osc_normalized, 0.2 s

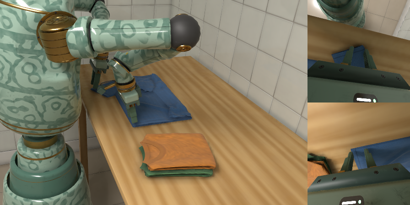R 317 -137 33, 22 1 -98, 0 100 1, 33. L 245 169 32, -18 1 -98, -1 100 1, 31. Base. Camera -13 -1089 632, 35 81 -47, 93 -36 7

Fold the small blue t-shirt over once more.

[0.012, 0.005, -0.052, 0.000, 0.000, 0.000, 0.40, 0.004, 0.000, -0.045, 0.000, 0.000, 0.000, 0.44, 0.000, 0.000, 0.000]
